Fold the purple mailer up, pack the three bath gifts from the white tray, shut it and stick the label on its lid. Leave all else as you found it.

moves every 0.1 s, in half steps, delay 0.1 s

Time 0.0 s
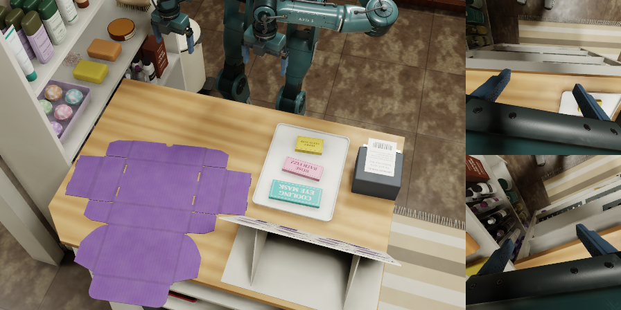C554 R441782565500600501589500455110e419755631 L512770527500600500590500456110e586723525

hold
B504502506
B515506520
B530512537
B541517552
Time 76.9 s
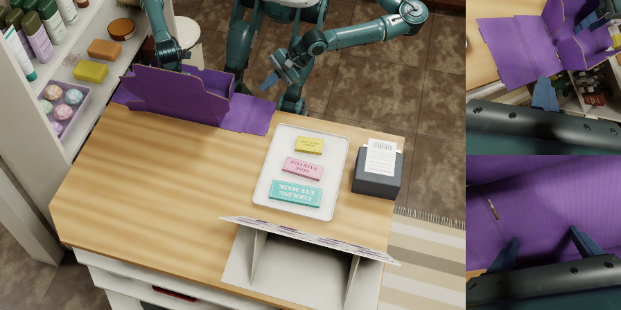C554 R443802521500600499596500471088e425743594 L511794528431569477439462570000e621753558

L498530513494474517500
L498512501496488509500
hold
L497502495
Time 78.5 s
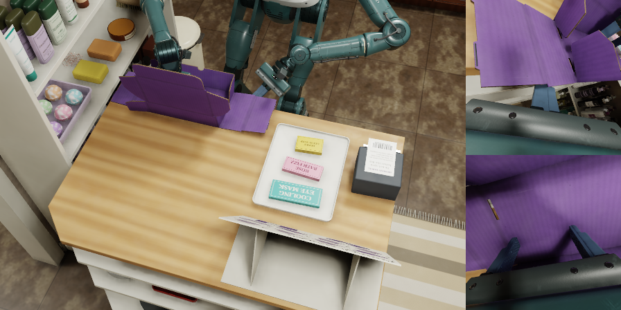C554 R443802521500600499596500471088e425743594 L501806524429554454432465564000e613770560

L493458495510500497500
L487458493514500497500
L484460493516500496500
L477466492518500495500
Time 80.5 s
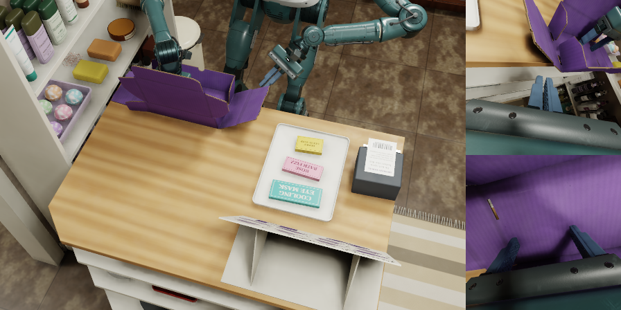C554 R443802521500600500596500471090e425742594 L511791531432559457431469566010e621757560

R496426497500498500493 L470432528495538455510e432456430
R497416495 L466450517490548457500e424458437
R497418490 L455470502485556460515e424466446
R498442492 L450482496484562463500
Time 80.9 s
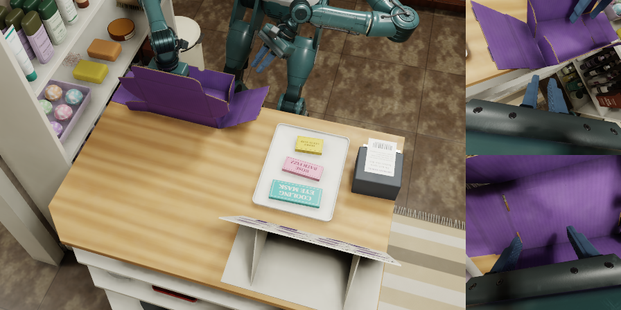C554 R442787520500600500596500472079e425734593 L503779535443577472448493585024e606749546

R501476497 L450486491482566464508
L450488489481568465500
L450488489481568465500
L466492492486548476500
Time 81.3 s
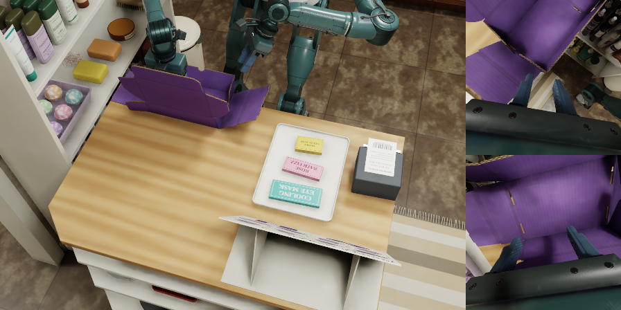C554 R442782519500600501596500472079e426732592 L493775533456589486496513599035e587743539

L486496496492520490500
L499500498
hold
L500502500500500500500
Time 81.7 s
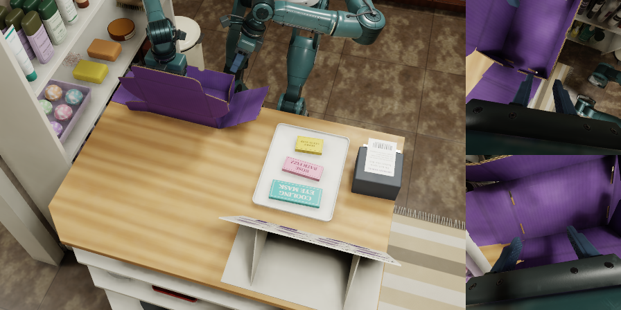C554 R442782519500600501596500472079e426732592 L489774533461591488512518598035e584741538

L500502500
L494510506498506501500
L472536520490524508500
L457558530485536510494
L462560519490524508500
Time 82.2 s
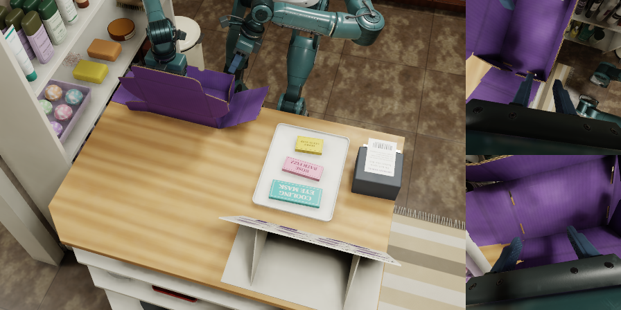C554 R442782519500600501596500472079e426732592 L486780536457590489523522595035e582746538

L474548503497508502492
L478546494
L481538495500500500488
L489524497
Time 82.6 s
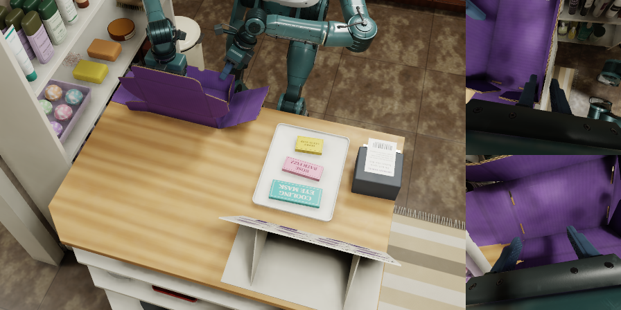C554 R442782519500600501596500472079e426732592 L480790536455589490530526592020e578751539

hold
hold
L500498500500500500488
hold
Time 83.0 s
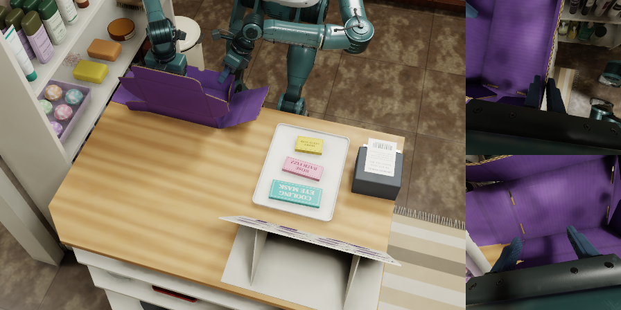C554 R442782519500600501596500472079e426732592 L479792536455589490530526592008e578751539

L500500500
hold
L508500498
L524500489500502500500
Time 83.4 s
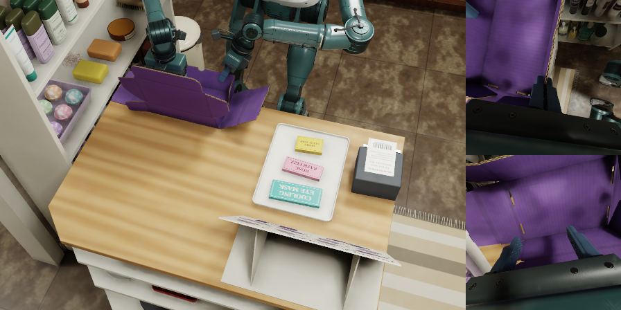C554 R442782519500600501596500472079e426732592 L479792536455588490530526592003e579751539

L541500479500504500500
L548500476500506500500
L548500476500506500500
L546500477500504500500
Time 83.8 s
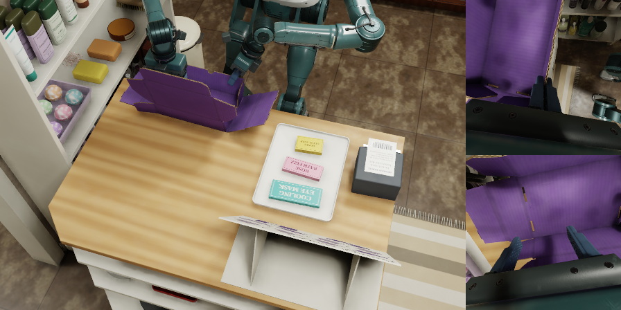C554 R442782519500600501596500472079e426732592 L489792531454588492533526591003e588750540

L547500478500504500500
L547502478500506500500
L546502477500506500500
L548500476500504500500
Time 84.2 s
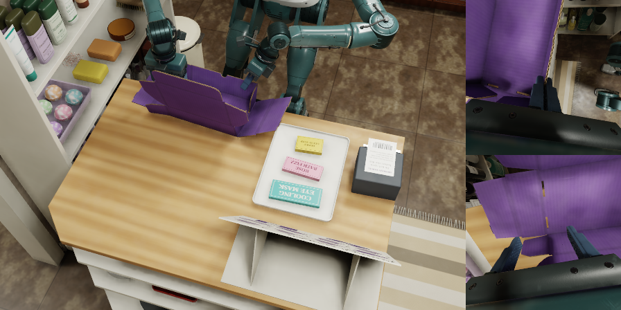C554 R442782519500600501596500472079e426732592 L499792526454588494537526589003e598749543

L548500476500504500500
L546500477500506500500
L541500479500504500510
L524500489
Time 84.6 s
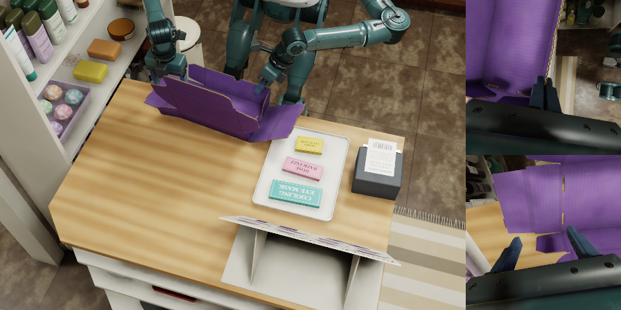C554 R442782519500600501596500472079e426732592 L509792522453588495541526588009e606748546

L507500496502500499500
hold
L500500500500500500513
L500500500
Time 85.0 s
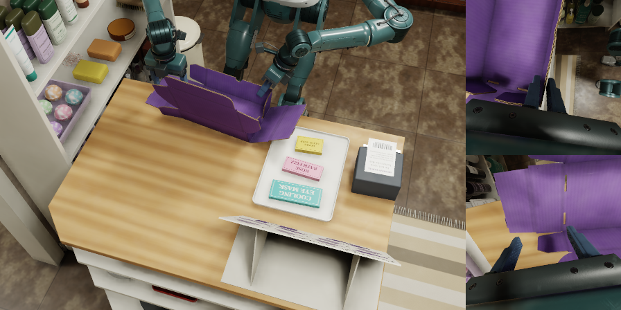C554 R442782519500600501596500472079e426732592 L510792521453588496541525588021e606748546

hold
hold
L503494501
L512478500
L520460503500500500504
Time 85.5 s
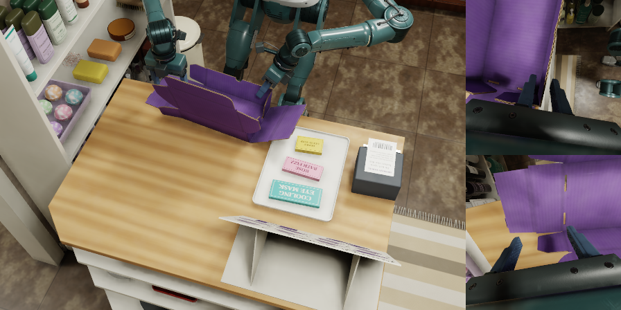C554 R442782519500600501596500472079e426732592 L510791521453588496541526588026e607747547

L523454504
L515460498500506496508
L491480480499522482500e455476472
L468498463501536470506e408476453
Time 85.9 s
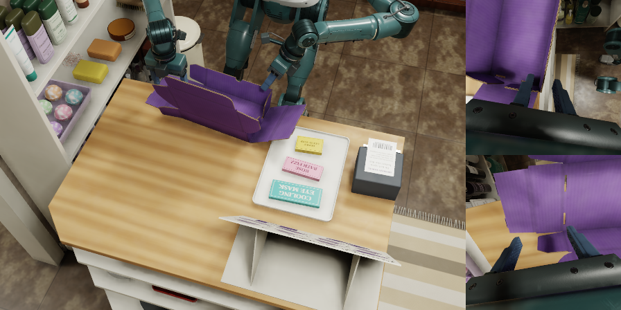C554 R442782519500600501596500472079e426732592 L514782521456590497545525586037e606743545

L460506456500542463500e385482454
L460506456499542462507
L461504455498542463500
L466504459499536469500
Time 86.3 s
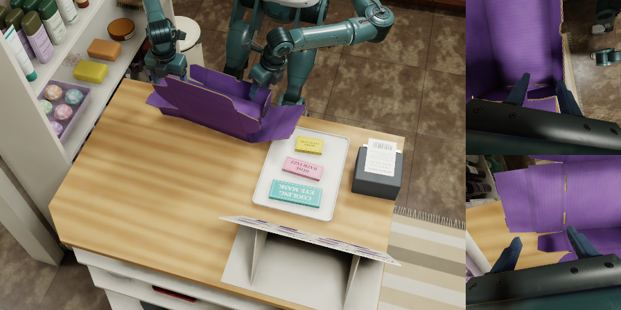C554 R442782519500600501596500472079e426732592 L505783512482598508573508568050e580738537

L480502477499520482500
L496500493499506494500
L502500499
hold
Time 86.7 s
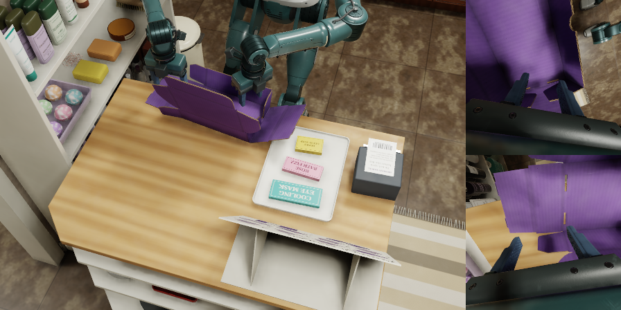C554 R442782519500600501596500472079e426732592 L502783507494599510582499557050e571736536

hold
hold
L501498502
L502498503
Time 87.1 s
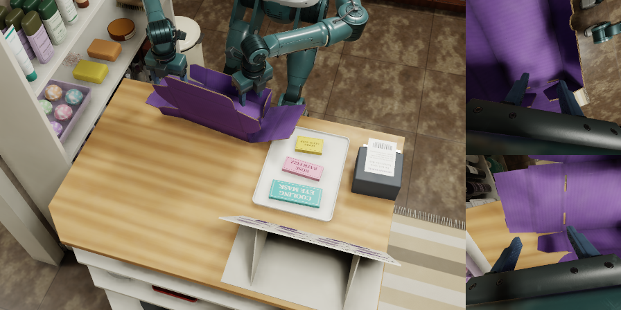C554 R442782519500600501596500472079e426732592 L502783508494599509582499557050e571736536

hold
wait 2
R498500501 L498498501
R497500502 L497498502 B500501500
R494500506 L495500503 B501502501
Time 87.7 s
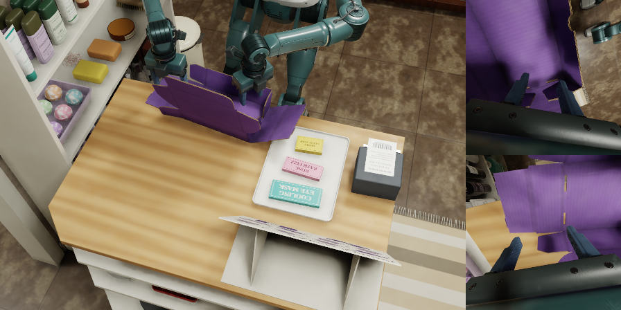C554 R441782519500600501596500472079e426732593 L502783508494599509582499558050e572736536

R494500506 L493500504 B501504501
R492500507 L490502506 B501505501
R489500509500502500500 L489500509500502500500 B501506501
R485500510 L487500510 B502506502
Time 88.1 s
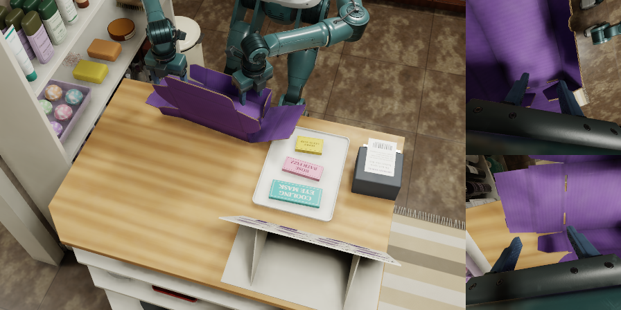C554 R442782519500600501596500472079e425732592 L502783508494599509582499558050e572736535

R483500511 L483500511 B503507502
R483500514 L482500512 B503508503
R479500516 L480500513 B502509503
R479500516500502500500 L478500514500502500500 B502510503
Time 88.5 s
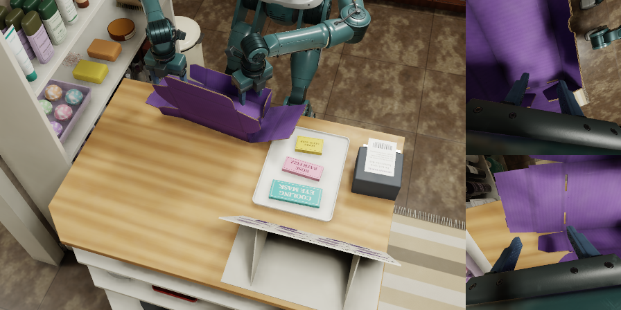C554 R441782519500600500596500472079e424732592 L502783508494599509582499558050e573736533

R476500518 L476500515 B503511503
R476500518 L476500515500502500500 B504512503
R475500521500502500500 L475500516 B504513503
R471500523 L471500518 B504513504
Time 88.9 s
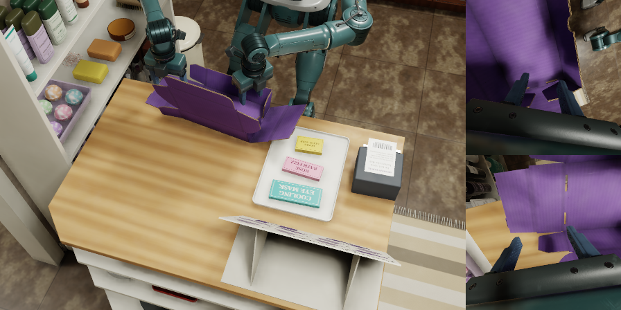C554 R441782519500600500596500472079e424733592 L502783508494599509582499557050e574736531

R470500524 L469500519500502500500 B504514504
R470500524 L468500520 B504515504
R470500524500502500500 L468500520 B504515504
R468500525 L467500523500502500500 B504515505
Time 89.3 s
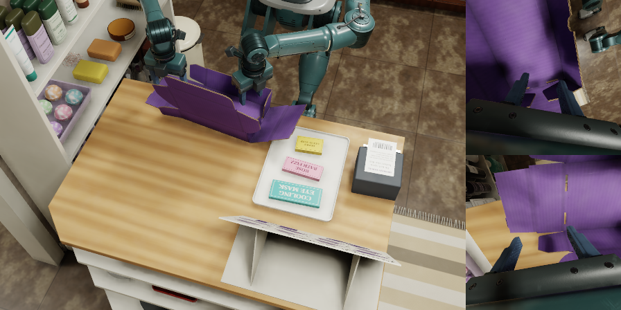C554 R441782519500600500596500472079e424733592 L502783508495599509582499557050e575736528

R466500526500502500500 L465500524 B504516505
R467500527500502500500 L466500521500502500500 B505516504
R467500527 L466500521 B505516504
R464502527500502500500 L464500522500502500500 B505516505
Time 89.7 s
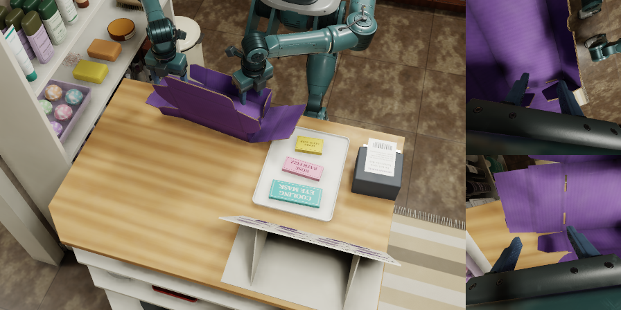C554 R442782520500600500596500472079e424733593 L502783508495599509582499557050e576736525

R464500527 L463500525 B505517505
R467498527502502499500 L465500524 B505517505
R467500527502502499500 L467500523501502502500 B504517504
R464502527500502500500 L465500524 B504516504
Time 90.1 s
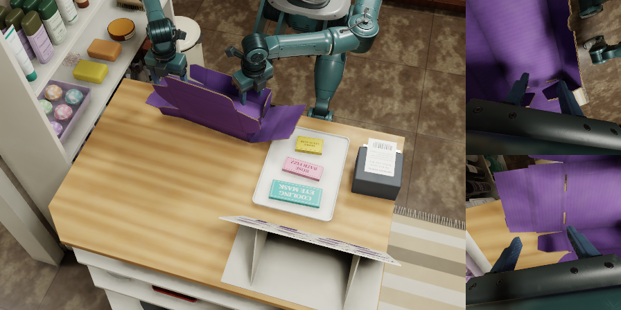C554 R442782519500600500596500472079e426734593 L502783508495599509582499558050e577736523

R464500527500502500500 L465500524500502500500 B505516505
R466500526500502500500 L464500522 B505516505
R468500525500502500500 L466500521500502500500 B504516504
R469500526500502500500 L469500522 B504515504
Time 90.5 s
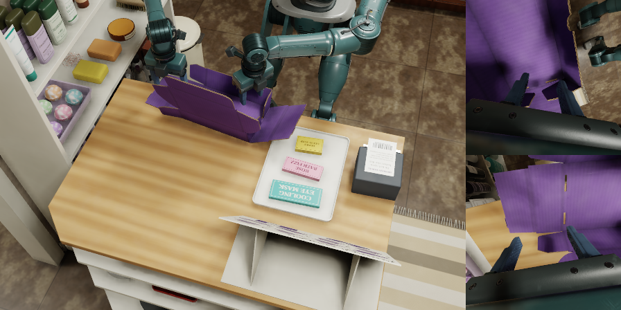C554 R442782519500600500596500472079e429734593 L502783508495599510582499558050e577735521

R469500526 L469500522498502501500 B504515504
R469500522500502500500 L469500519 B504514504
R472500520 L471500518500502500500 B504514504
R473500522500502500500 L471500518 B504513504
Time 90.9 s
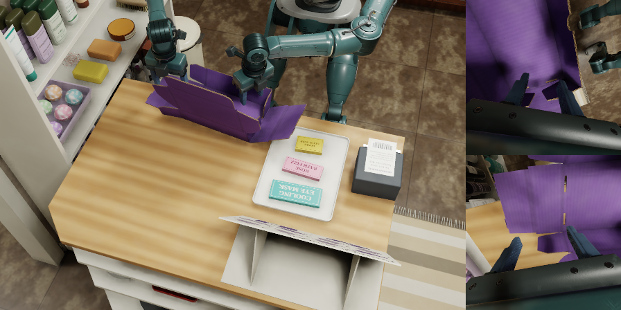C554 R442782519500600500596500472079e432734594 L502783508494599509582500558050e578735521

R475500521 L475500516500502500500 B504512504
R475500521 L475500516500502500500 B503512503
R477500517500502500500 L475500516 B503511503
R479500516 L478500514 B503510503
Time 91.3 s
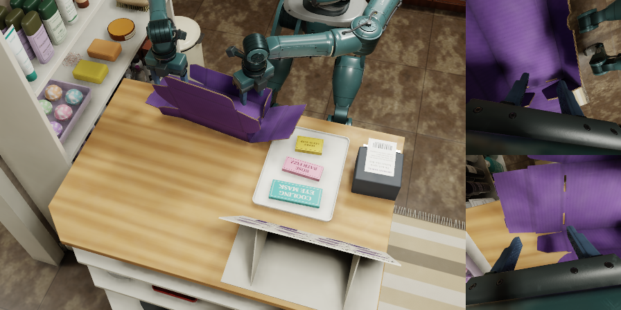C554 R442782520500600500596500472079e434734594 L502783508495599509582499557050e578735521

R481500515 L482500512500502500500 B503509503
R483502514 L483500511 B502508502
R483500511 L485498510 B502507502
R485500510500502500500 L485500510 B502507502
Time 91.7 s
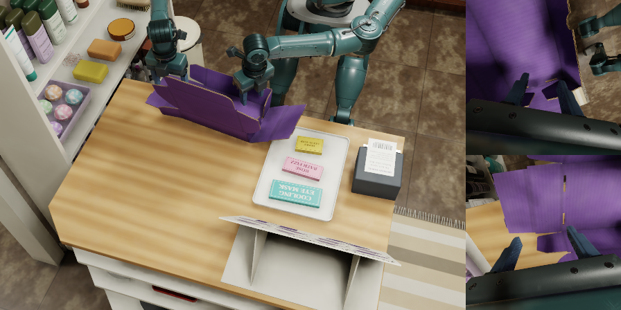C554 R442782519500600500596500472079e436734594 L503783508495599509582499557050e578734521

R489500509 L488500507 B502506502
R492500507 L491500505 B501504501
R494500506 L493500504 B501503501
L494500506
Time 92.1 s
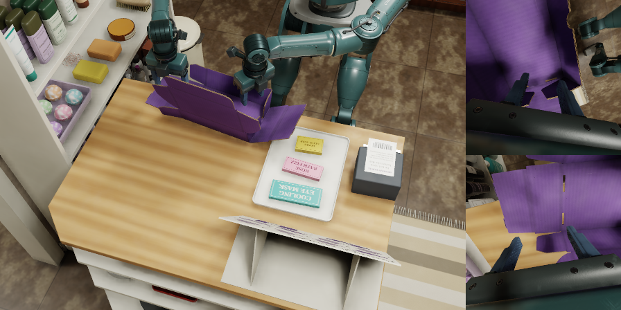C554 R442782519500600500596500471079e438734594 L503783508495599509582499558050e578734521

R498500501
hold
hold
hold
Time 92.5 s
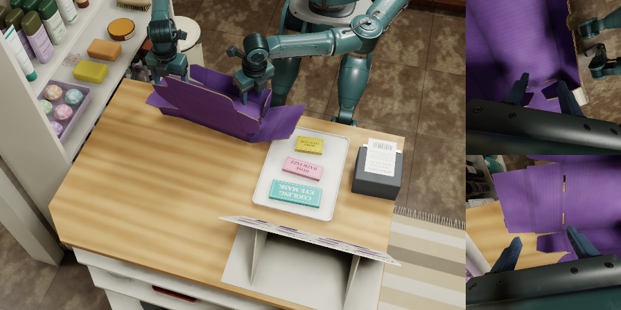C554 R442782519500600500596500472079e438734594 L502783508495599509582499558050e578734521

R502500503499504498494 L500504500
R514496522500528491500 L497528502
R526494543500554484487 L492554502
R534492552499566482500 L492566502
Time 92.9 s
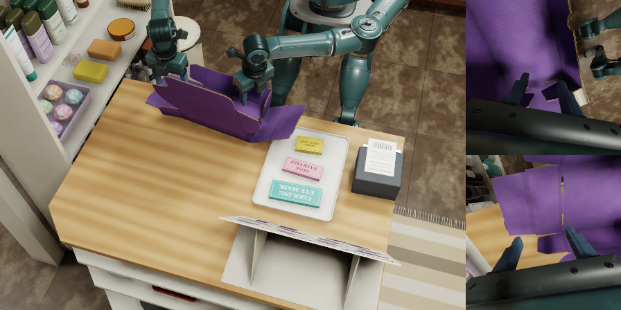C554 R444781522504600499591496458069e436734599 L502787508494599509582499558050e577737522

R534490552498568480493 L492564502498500501500
R534490552500568479500 L494558501
R534492550502566478495 L496548500
R537498550506564474500 L497542499
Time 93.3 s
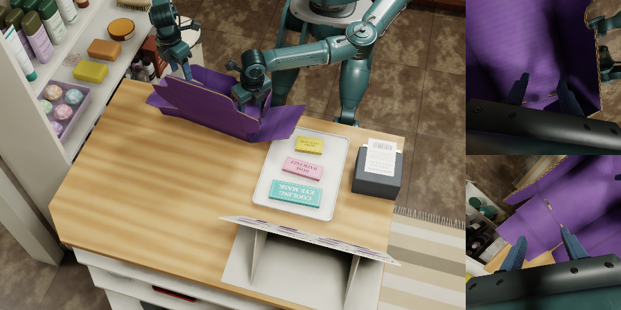C554 R451779534516599493558485420055e434734613 L501800508494599509582500557050e576743523

R540504551510560472496 L500534500
R540510551513560470500 L500536500
R541512548514560467494
R540510547514558467500 L500536500
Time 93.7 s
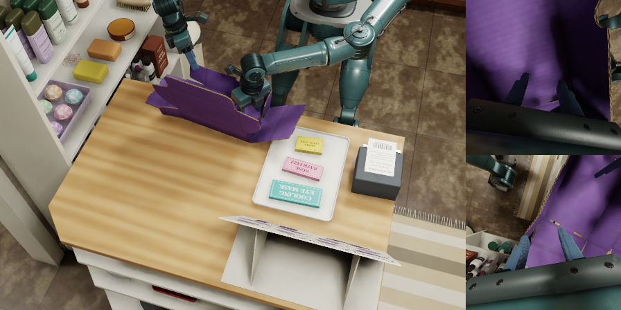C554 R460780545531594489513484402046e434733627 L500801508495600508582500557050e575743524

R540508547513558470496
R540508547513560470500
R535508542513556470500
R520504523507534480500
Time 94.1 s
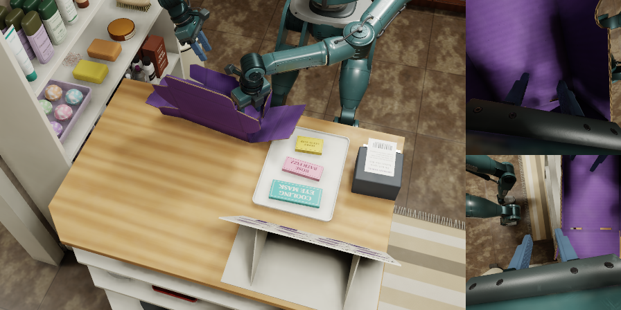C554 R469781556545587480467495406040e438730643 L500801508495600508582500557050e575743524

R506502506
hold
hold
hold
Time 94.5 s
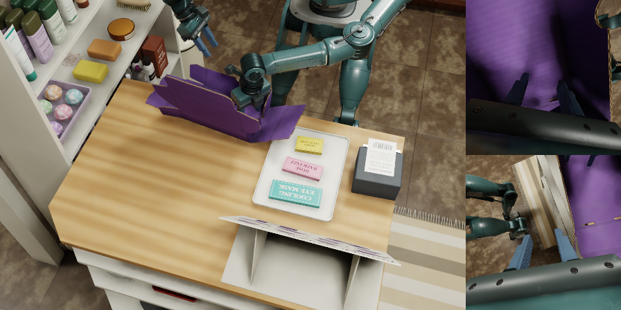C554 R471781558548585477457499409040e438729645 L500801508495600508582500557050e575743524

hold
R494504494
hold
hold
R495506496
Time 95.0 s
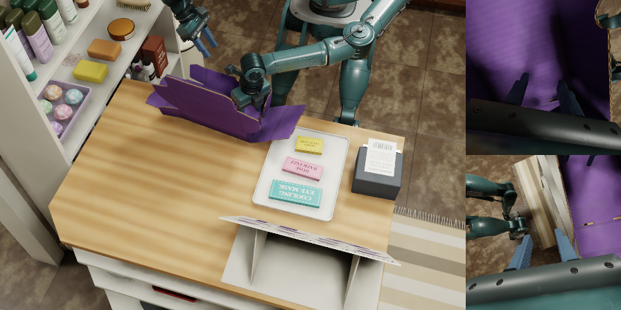C554 R471782558548585477458499409040e438730645 L500801508495600508582500557050e575743524

R493530499
R490556503
R487566505502502499500
R483562503502502499508
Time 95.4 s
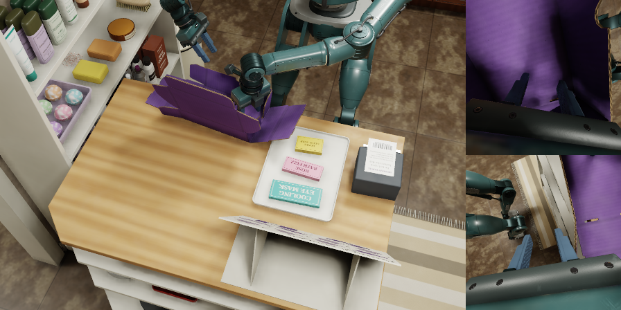C554 R469791559548585477457500410040e438730645 L500801508495600508582500557050e575743524

R467540486
R451516465500500500516
R457502446
R473500435500500500511
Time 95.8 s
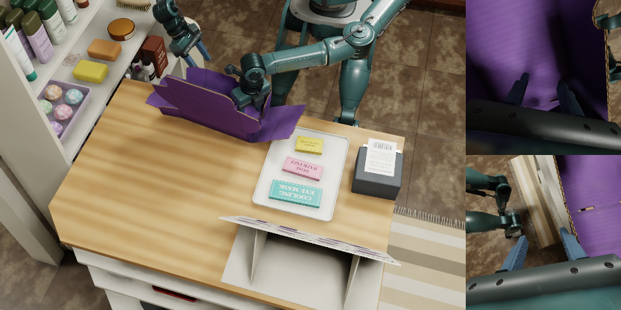C554 R462796553548585477457500410059e436732638 L500801508495600508582500557050e575743524

R499502432
R519502432500500500495
R540502441e492508448
R550502454500502500484e496504456
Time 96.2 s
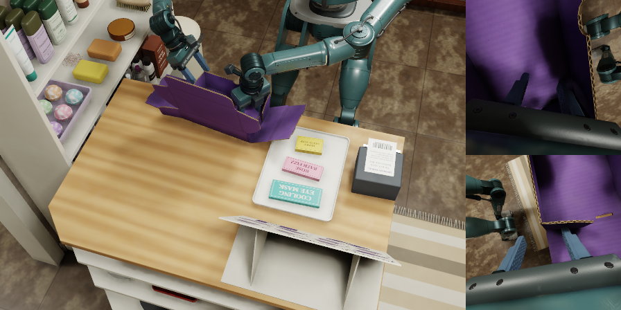C554 R465796540548585478457500409062e434736626 L500801508495600508582500557050e575743524

R541502471
R525504484500500500477
R515502490
R510502492500500500490
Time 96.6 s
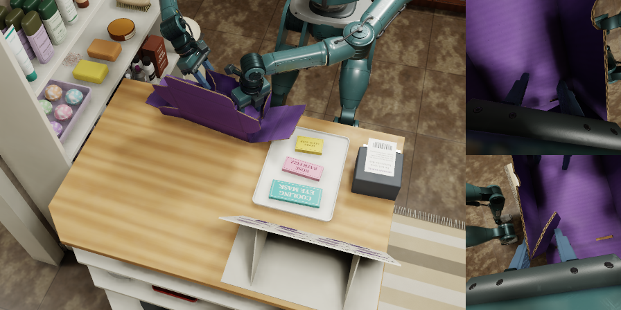C554 R472796536548585477457500410031e434737621 L500801508495600508582500557050e575743524

R508502493500500500490
R506502494502500499490
R504504495502500499493
R500504496
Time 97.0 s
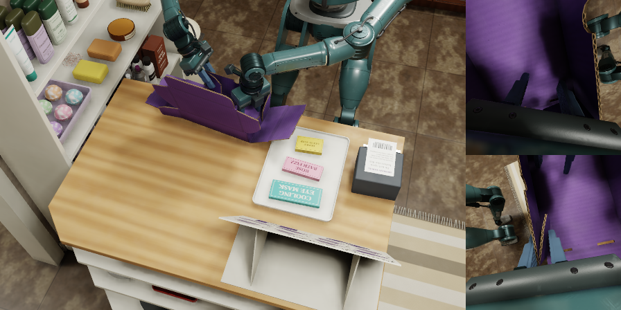C554 R474796535548585477457500410014e434737620 L500801508495600508582500557050e575743524

hold
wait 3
R499506498
hold
hold
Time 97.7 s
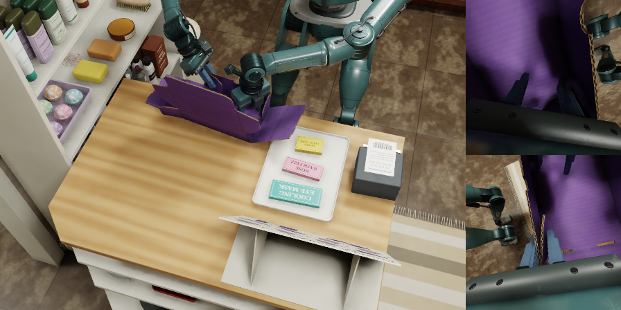C554 R474796535548585477457500410014e434737620 L500801508495600508582500557050e575743524

hold
R467504511500500500506
R436502524500500500510
R419500520499502498500
R419498502499506494503
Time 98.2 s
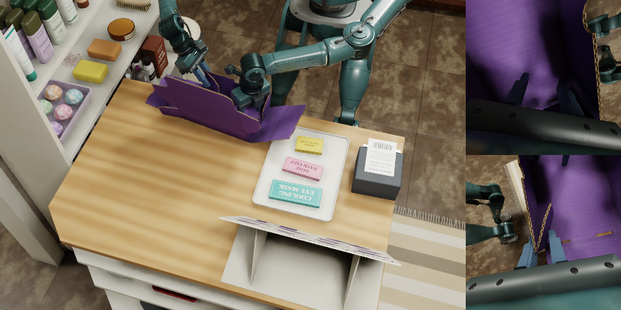C554 R465796539548585477457499410024e434736626 L500801508495600508582500557050e575743524

R413494480497512490500
R411490463494516490503
R411490446493520488500
R415490437493522488503
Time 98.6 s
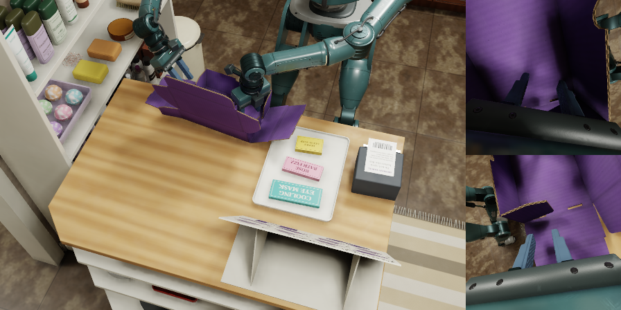C554 R447794534551580469448500414030e434737622 L500801508495600508582500558050e575743524

R418494426491528489500
R425500418491534491504
R432506410491540491500
R440508405491540491503
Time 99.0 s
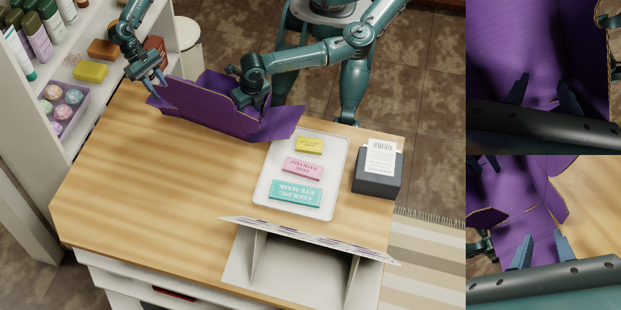C554 R430792518548574453431499428037e435741610 L500801508495600508582500558050e575743524

R463510408490530490500e514512435
R489508415487516489500e518516433
R525506425484494488500
R553506443483476486511
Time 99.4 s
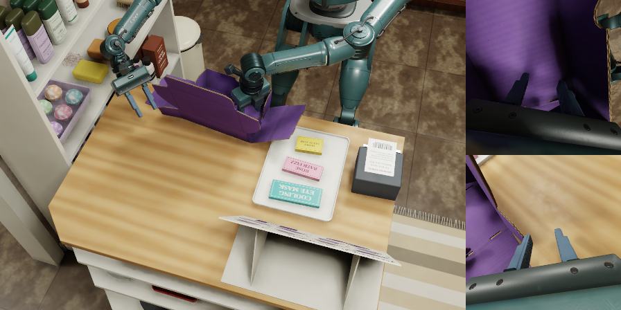C554 R425793500545565439420500441040e439745594 L500801508495600508582500558050e575743524

R551504490491470491500
R536504537496474497514
R542510552495476496500
R550516545492480490509
